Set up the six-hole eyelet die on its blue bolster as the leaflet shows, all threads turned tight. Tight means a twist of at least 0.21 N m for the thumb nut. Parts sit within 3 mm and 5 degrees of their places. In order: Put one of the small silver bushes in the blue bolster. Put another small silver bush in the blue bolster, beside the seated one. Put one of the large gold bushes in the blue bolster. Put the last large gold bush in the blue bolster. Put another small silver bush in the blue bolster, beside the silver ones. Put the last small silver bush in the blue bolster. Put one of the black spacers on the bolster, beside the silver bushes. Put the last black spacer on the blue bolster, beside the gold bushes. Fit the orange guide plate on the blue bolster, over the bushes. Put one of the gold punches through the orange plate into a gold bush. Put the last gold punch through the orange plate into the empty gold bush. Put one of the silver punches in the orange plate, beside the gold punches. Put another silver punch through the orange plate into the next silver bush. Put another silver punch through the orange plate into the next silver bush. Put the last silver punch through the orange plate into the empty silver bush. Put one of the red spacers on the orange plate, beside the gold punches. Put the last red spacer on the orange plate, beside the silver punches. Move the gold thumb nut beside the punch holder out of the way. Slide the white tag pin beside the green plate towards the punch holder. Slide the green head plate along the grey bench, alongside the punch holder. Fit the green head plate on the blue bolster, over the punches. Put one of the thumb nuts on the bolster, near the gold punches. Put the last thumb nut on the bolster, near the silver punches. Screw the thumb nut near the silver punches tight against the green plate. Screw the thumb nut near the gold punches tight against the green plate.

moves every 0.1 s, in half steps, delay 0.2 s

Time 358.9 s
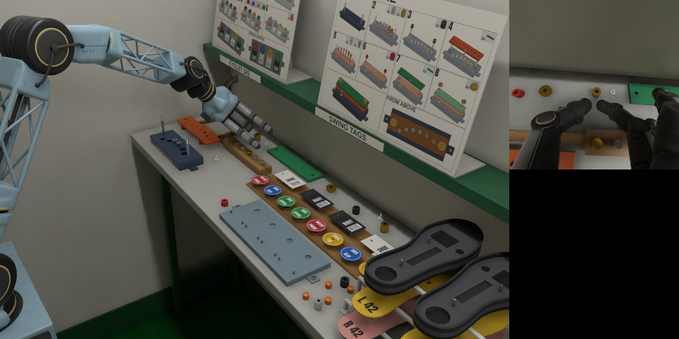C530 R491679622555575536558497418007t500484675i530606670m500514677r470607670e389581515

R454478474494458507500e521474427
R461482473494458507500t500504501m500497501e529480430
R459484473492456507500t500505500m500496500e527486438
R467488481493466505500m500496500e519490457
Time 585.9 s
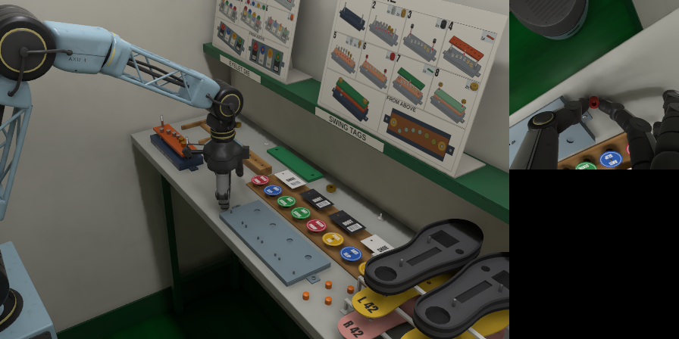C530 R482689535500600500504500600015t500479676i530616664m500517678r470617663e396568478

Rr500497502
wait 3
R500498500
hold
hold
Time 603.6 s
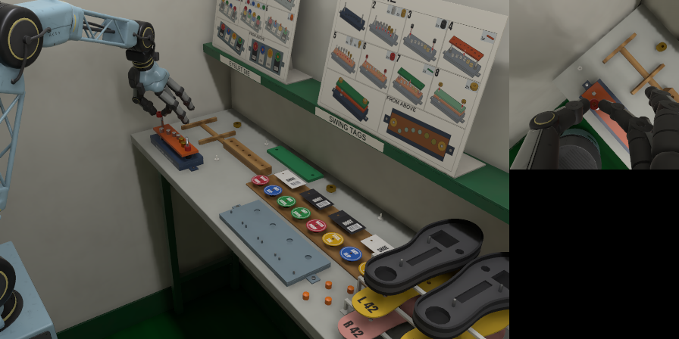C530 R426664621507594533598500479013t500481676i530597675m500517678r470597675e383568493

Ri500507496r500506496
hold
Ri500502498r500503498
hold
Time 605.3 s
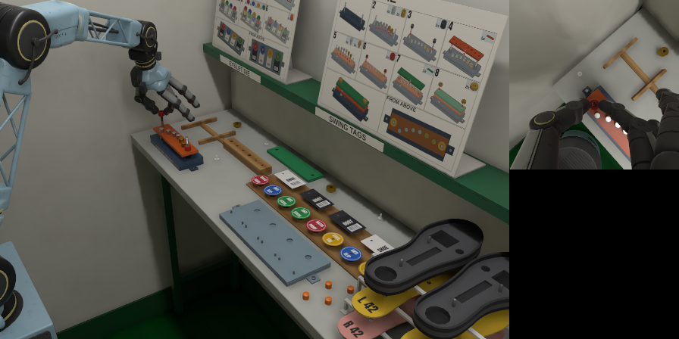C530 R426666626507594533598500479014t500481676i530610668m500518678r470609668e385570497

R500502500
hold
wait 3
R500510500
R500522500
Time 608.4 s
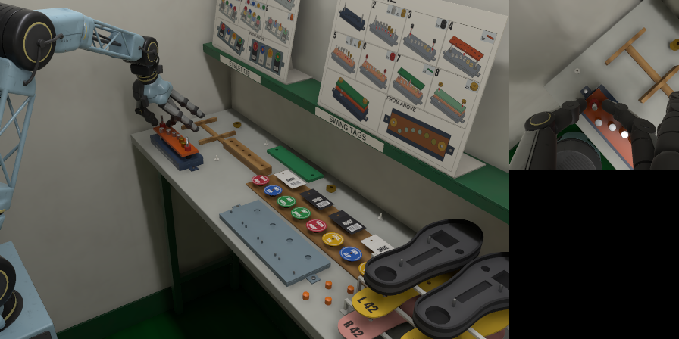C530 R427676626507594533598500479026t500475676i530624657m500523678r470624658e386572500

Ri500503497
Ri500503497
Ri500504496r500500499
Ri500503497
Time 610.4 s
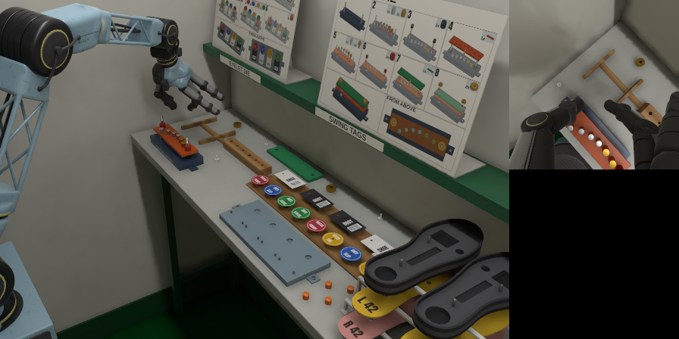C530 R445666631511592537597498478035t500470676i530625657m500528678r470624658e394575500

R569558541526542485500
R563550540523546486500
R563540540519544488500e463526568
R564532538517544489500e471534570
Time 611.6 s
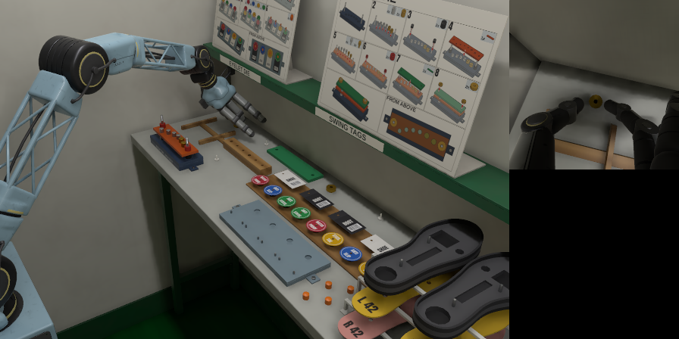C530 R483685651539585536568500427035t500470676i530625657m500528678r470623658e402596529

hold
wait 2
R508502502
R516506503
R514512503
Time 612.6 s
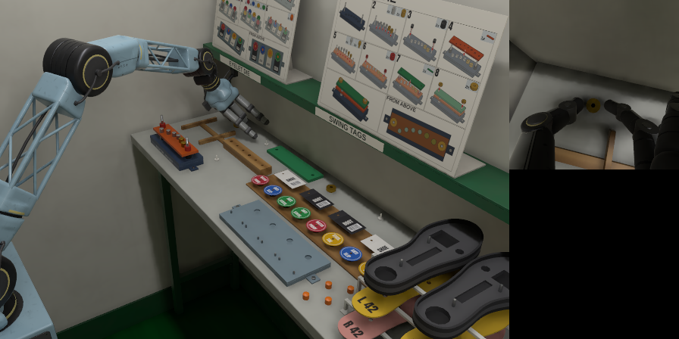C530 R485688652539585536568500427035t500470676i530625657m500528678r470623658e403598530

hold
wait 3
Rt500504500m500496500r500501499
Rt500505500m500494500
Rt500506500
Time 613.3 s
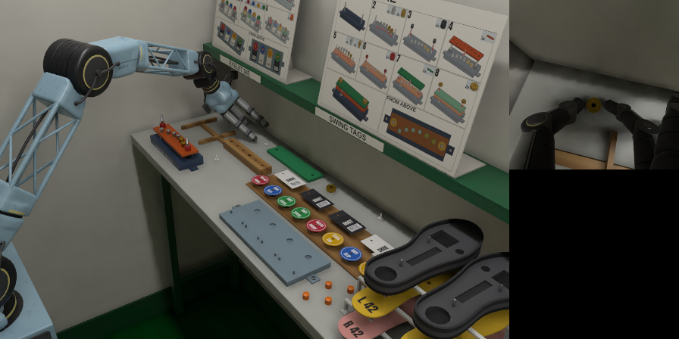C530 R485689652539585536568500427035t500470676i530625657m500528678r470623658e403598530

R502500498t500506500m500494500
Rt500506500m500494500r500502498
Rt500501500m500498500
Rt500503499i500499501m500494498r500501499
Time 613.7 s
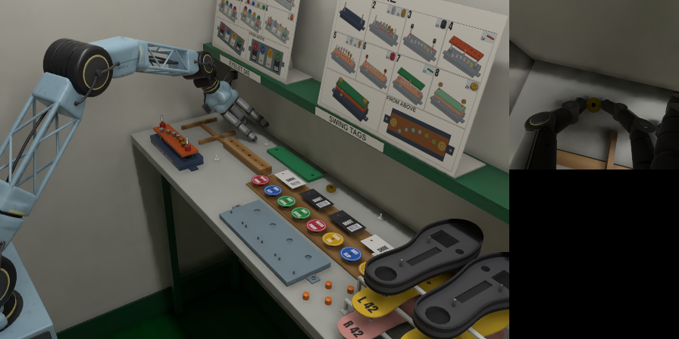C530 R485689652539585536568500427024t500475676i530625657m500522679r470623659e403598530

Rt500506498i500495505m500490496r500497502
Rt500506497i500490508r500493506
Rt500506498m500493497r500493505
R500500500t500504499i500492506m500495499r500498502
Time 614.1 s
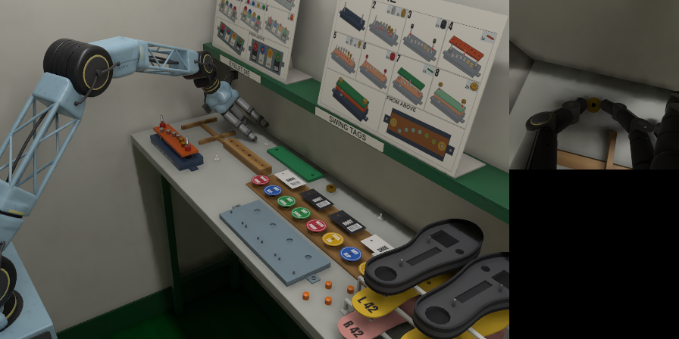C530 R485689652539585536568500427022t500476676i530622659m500521678r470618662e404598530

Ri500494504
Rt500505499i500495504m500493498r500498502
Ri500495503m500492497r500498501
Ri500496503r500499501
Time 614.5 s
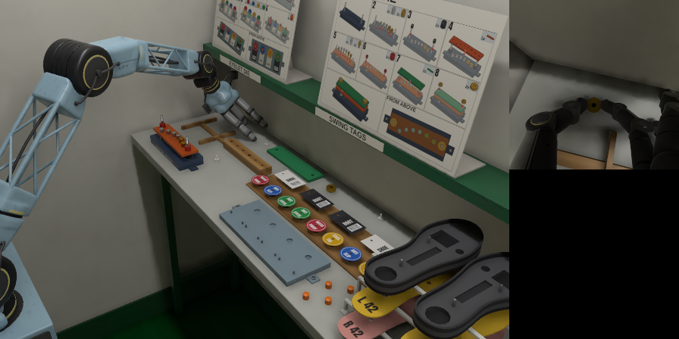C530 R485689652539585536568500427022t500476676i530612667m500522679r470615665e404598530

Ri500498501
Rt500506498i500497502m500491497r500500499
Rr500499501
Rt500507498i500495503m500490497r500497502
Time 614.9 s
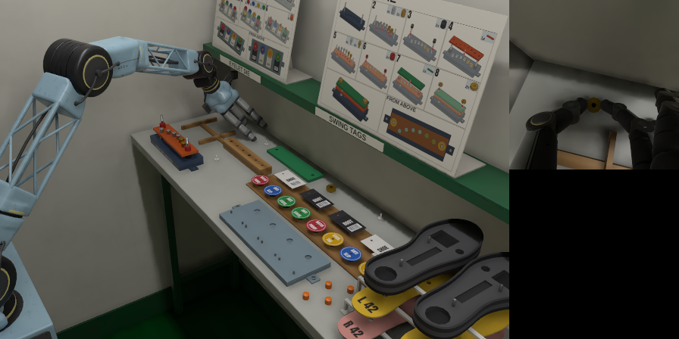C530 R485689652539585536568499427022t500476676i530608670m500521678r470613666e403598530

Ri500495503r500497502
Ri500495502r500497502e511500494
Ri500496502r500497502
Ri500496502e523502486
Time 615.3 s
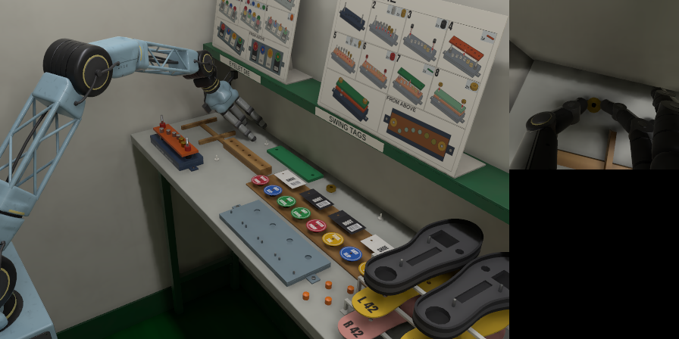C530 R485689652539585536568499427021t500476676i530603673m500521678r470611668e403598530

Ri500495502
R502500498
R500496502
R500494500i500498501m500489496
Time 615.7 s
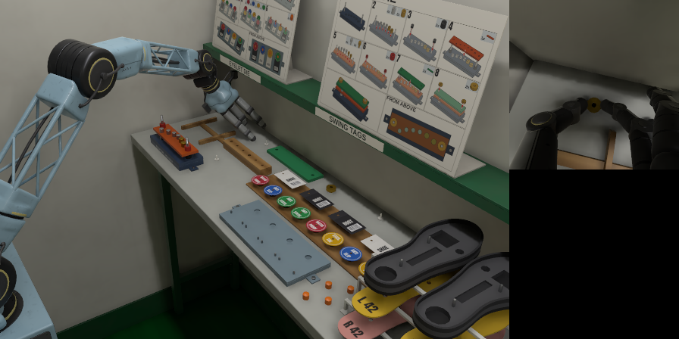C530 R485689651540585535568499427021t500477676i530597675m500521678r470608670e406599529

R500490498
R495484495504500499500e499486485
R492480488506502493500t500506498i500501500m500491497e483474482
R483474476510506482500t500504499i500505498m500494498r500505497e450452477
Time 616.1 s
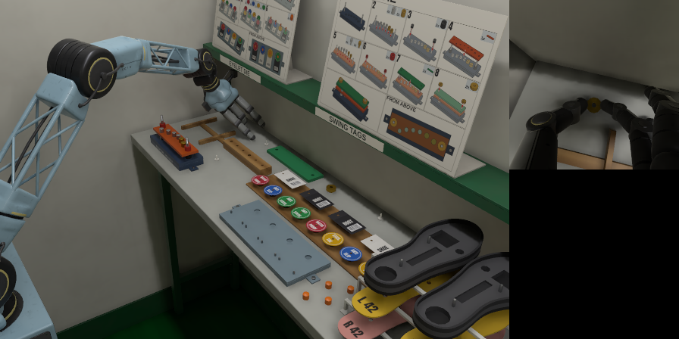C530 R485688652539585536568499427021t500477676i530595676m500521678r470606672e406598528

R468470467516508473500i500509495r500508495e419438475
R452456447513512476500i500510494r500509494e408430460
R442442427507516487500i500509495m500493498e419428440
R447440403500518500500t500505498i500505498m500492497e442434427
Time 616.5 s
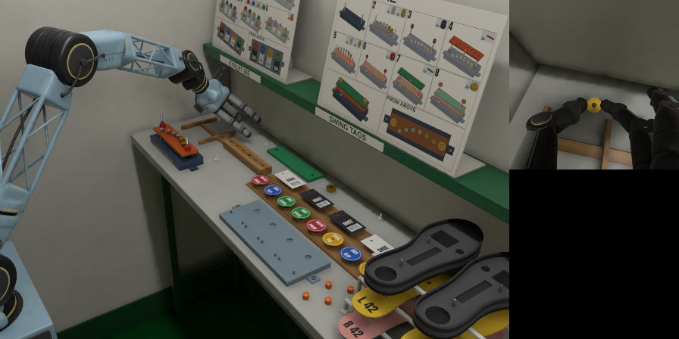C530 R480682647551576541565497424022t500476676i530601674m500521678r470610669e398590524

R462456386494520509500i500500501m500491497r500500499e459444424
R489484375488522520500t500506498i500496502m500490497r500498501e484460431
R512508372486522526500t500507498i500497502m500489497r500495503e510472441
R531528372488522530500i500497502r500492505
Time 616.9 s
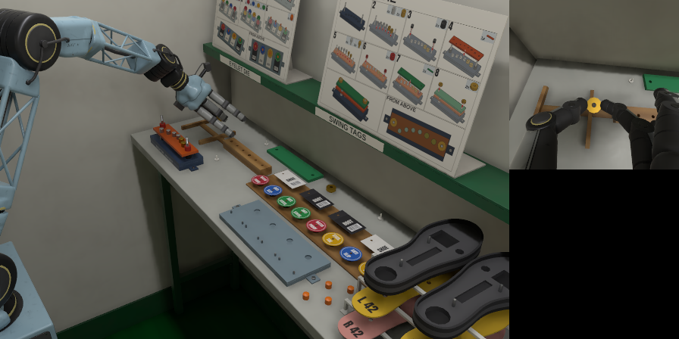C530 R471672626556576534555497416022t500476676i530607671m500521678r470613666e384576510

R537536373490522529500i500495502r500492505
R536540375492522519500i500497502r500492505
R534540378496520507500i500497501r500492504
R515536391500516498500i500496502
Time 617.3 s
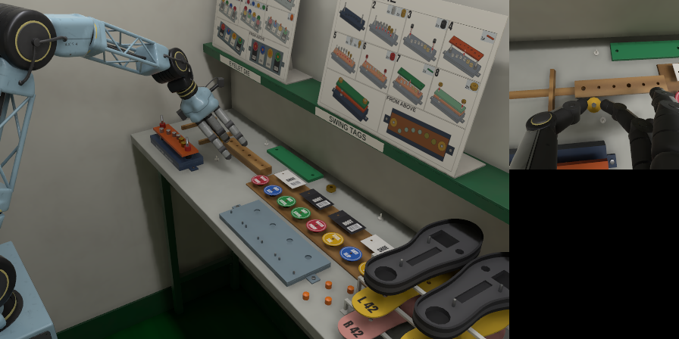C530 R476678600545587521542500409021t500477676i530601674m500521679r470605671e387571499

R496532409504512493500i500498501r500495502
R485528446502508492500i500497501r500495502
R485528476499504494500t500506498m500490497r500498501
R491522496498502498500m500489496
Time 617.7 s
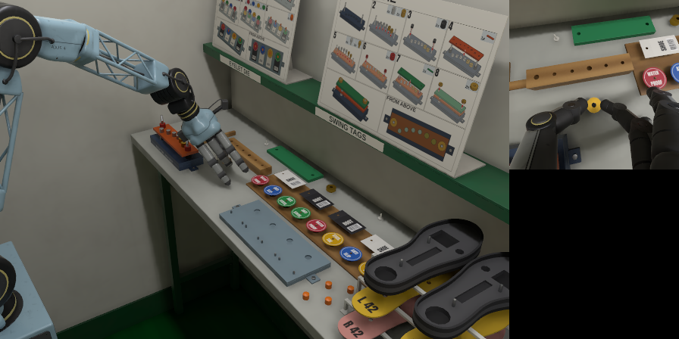C530 R478685580549586518532501405021t500477676i530598675m500521679r470598675e383568491

Rm500490496
Rm500489496
Rr500497501
Ri500499500
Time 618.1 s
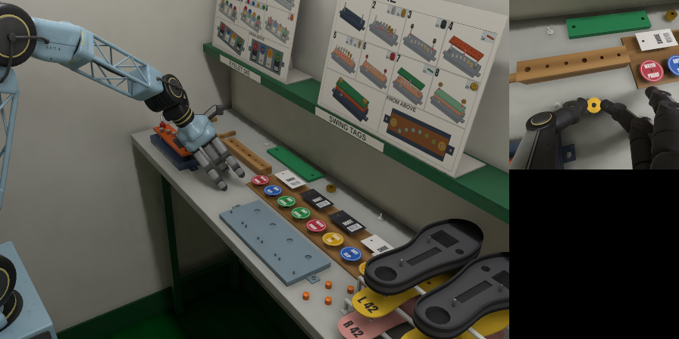C530 R477688578551585515532498405021t500477676i530596676m500521678r470599674e381567491

Rr500496502
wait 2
R500508500
R500510500
hold
R500510500
R500510500
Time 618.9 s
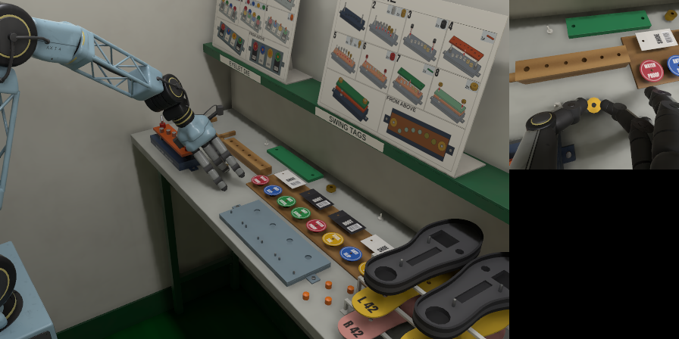C530 R477688578551585515532498405021t500476676i530595676m500521678r470599674e381567492

hold
hold
Rt500503499m500495498r500498501
Rt500501500m500499500r500500499
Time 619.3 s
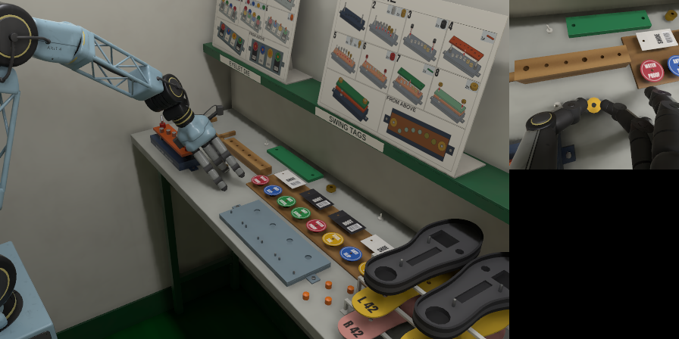C530 R477688578551585514532497405021t500476676i530595676m500521678r470599674e381568492

Rt500499500m500501500r500499500
Rr500499500
Rt500499500m500501500r500498501
Rt500498500
Rt500495500i500502499m500505500r500499501
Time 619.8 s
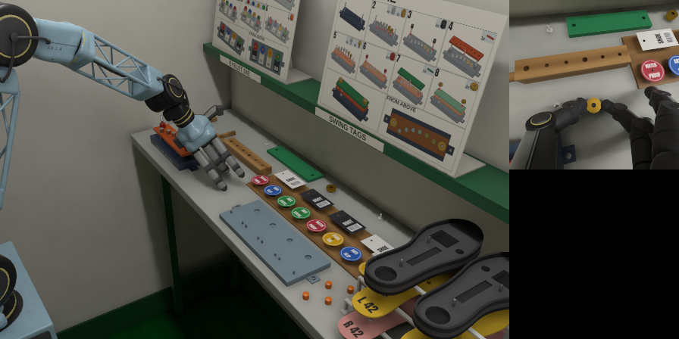C530 R477688579551585514532497405023t500476676i530595676m500522679r470600673e381568492

Rt500495500i500514493m500506500r500512494
Ri500520489r500514492
Rr500517489
Ri500515489r500515488
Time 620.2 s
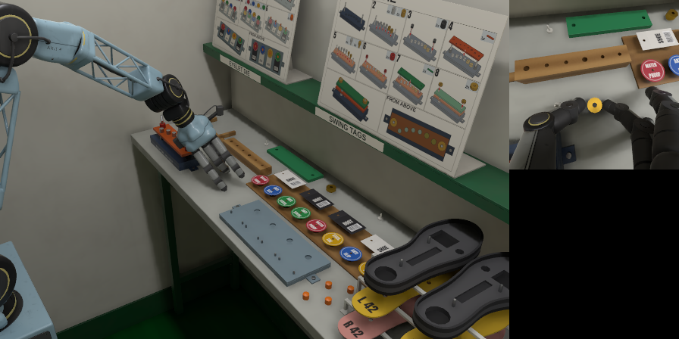C530 R477689578551585515531497405031t500472676i530599674m500526679r470603672e381568492

Ri500511491m500500499r500515488
R500500500t500499499i500509493r500507494
R500498500t500498500i500505496
Rr500499501
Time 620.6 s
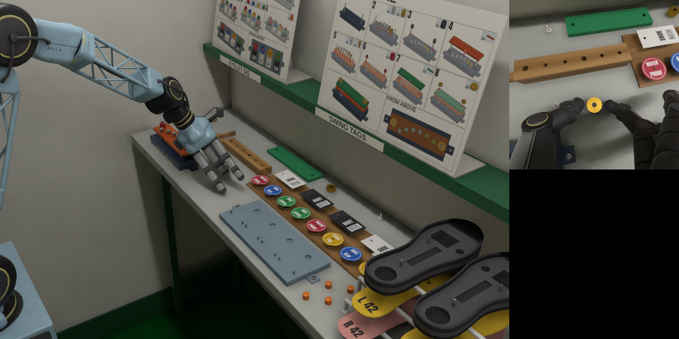C530 R477689578550585516531500405035t500471676i530619661m500528679r470623658e381567492

Rt500499500
Ri500502498
hold
Rt500501500
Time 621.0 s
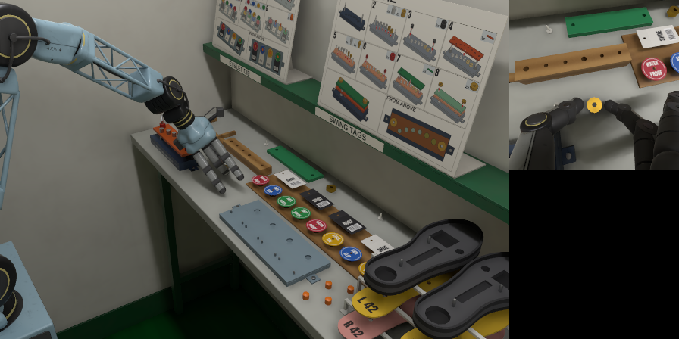C530 R477689578550585517531500405036t500469676i530622659m500528678r470625656e381567492

R500490500
R502472500
R513458517
R533458546498496498500
R555472577497494495500e542526542
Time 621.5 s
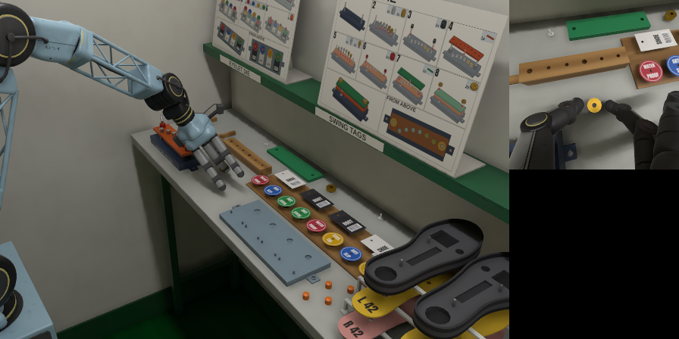C530 R477686579550585517531500405035t500470676i530623659m500528678r470625657e381567491

R569488600497490493500
R575502610499488494500
R579512612496488497500
R577514600493488505500
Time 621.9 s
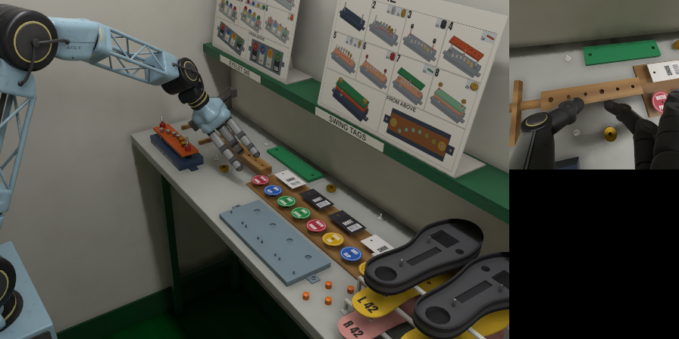C530 R489680595552584517536497407035t500470676i530623659m500528678r470625657e388571498

R570516584491490512500
R558512565490494516500
R541510547491496514500
R526508532494496511500
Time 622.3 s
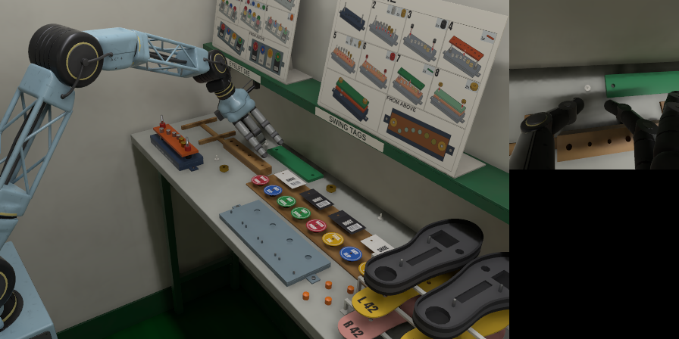C530 R503683614545588516543494410035t500470676i530623659m500528678r470625657e404586513

R512502513499498506500
hold
hold
hold
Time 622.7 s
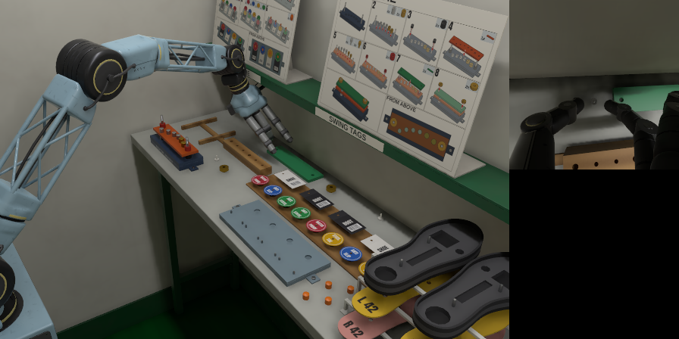C530 R508685619539591513545493411035t500470676i530623659m500528678r470625657e414596520

hold
hold
R506500499t500501500i500502498
R511500498t500504500m500496500
R509500498t500505500
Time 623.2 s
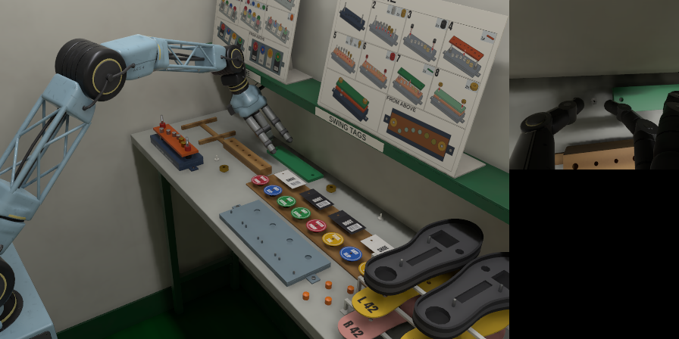C530 R508685619539591513545494411035t500470676i530623659m500528678r470625657e414596519

Rt500505500m500496500
Rt500504500m500496500
Rt500501500m500498500r500499501
Rt500505498i500501499m500491497r500496504
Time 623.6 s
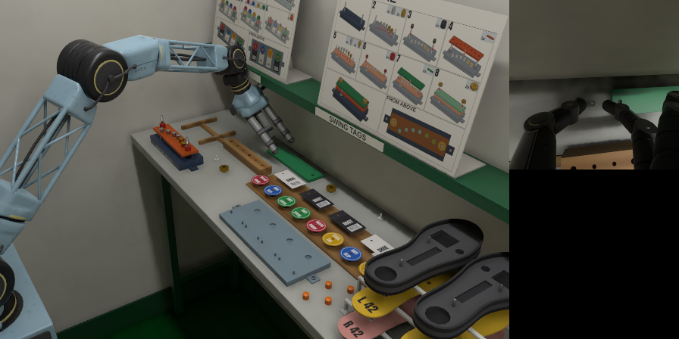C530 R509685619539591513545494411027t500475676i530622660m500524678r470625657e415596519

Rt500501500i500503497m500498500r500499500
Rt500503499i500502498m500496499r500499500
R500502500t500499501i500504497m500503502r500502498
R500506500t500502500i500503497m500497500r500501499
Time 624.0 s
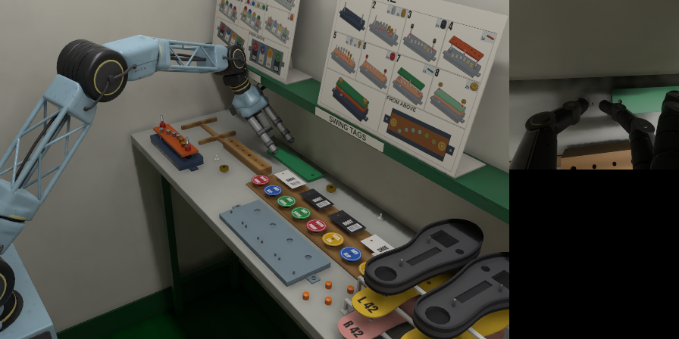C530 R509685619539591513545494411018t500478675i530621660m500519677r470622659e415596519

R500512500t500499501i500504497m500502501r500502499
R500516500
R500516500
R500514500
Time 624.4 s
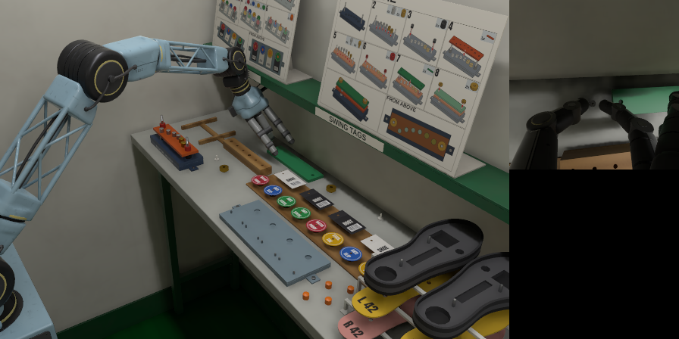C530 R509686619539591513545494411018t500478675i530625657m500519678r470625657e415597520

R500510498
hold
R500502500
Re507502497
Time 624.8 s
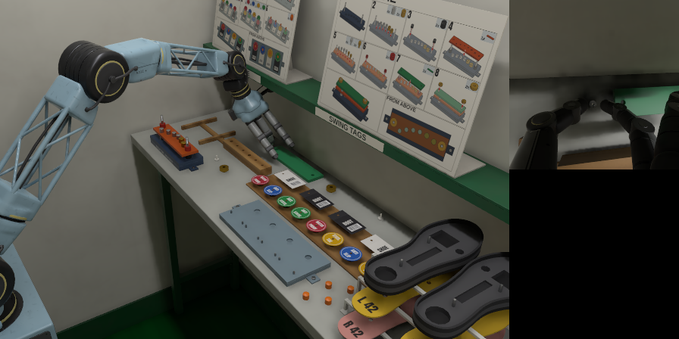C530 R509689619539591513545494411020t500477676i530624658m500521678r470625657e415597520

Rt500499500
hold
hold
Rt500501500m500499500
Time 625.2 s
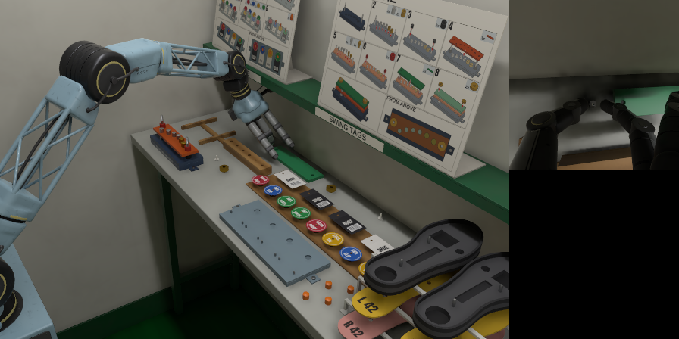C530 R509689619539591513545494411020t500477676i530624658m500521678r470625657e416597520

Rt500504500m500496500
hold
Rt500504500m500495500
Rt500504500m500495500
Rt500504500m500495500
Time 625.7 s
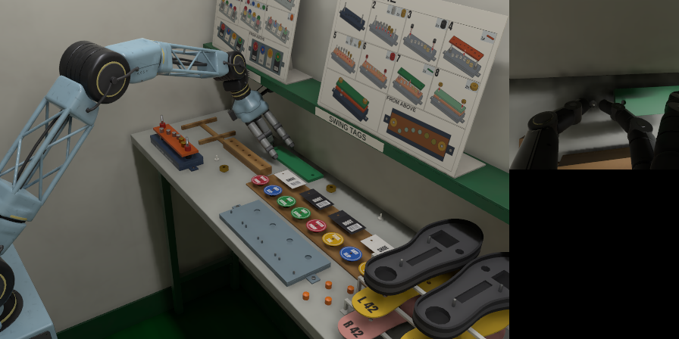C530 R509689619539591513545494411014t500480675i530624658m500518678r470625657e416597520

Rt500504500m500495500
Rt500504500m500495500
Rt500504500m500495500
Rt500504500m500495500
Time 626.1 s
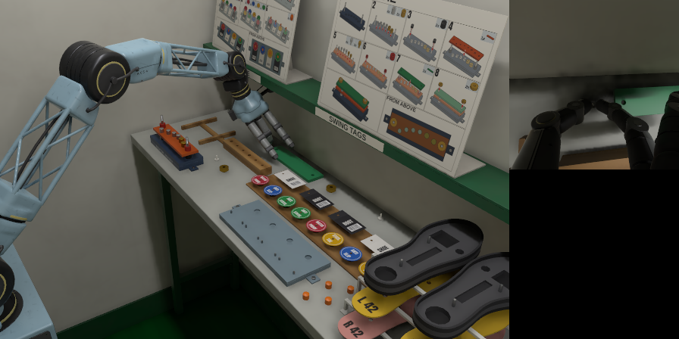C530 R509689619539591513545494411005t500484675i530624658m500512678r470625657e416597520

Rt500501500m500498499
Rt500503499i500499501m500494497r500497502
Rt500504498i500494505m500491496r500492507
Ri500490508
Rt500505498m500492497r500492506
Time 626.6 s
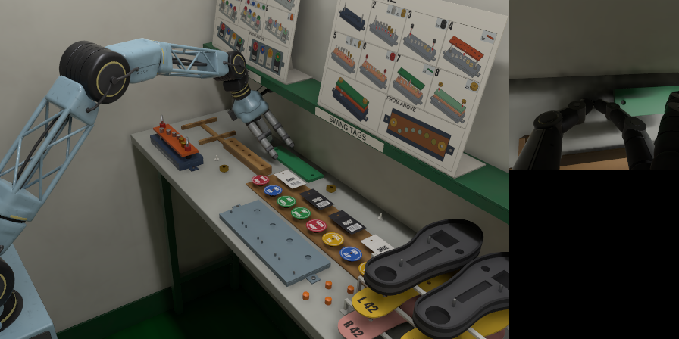C530 R509689619539591513545494411001t500486676i530624658m500510678r470624658e416597520

Rt500503499i500492506m500496498r500493505
Rr500496503
Ri500497502r500496503
hold
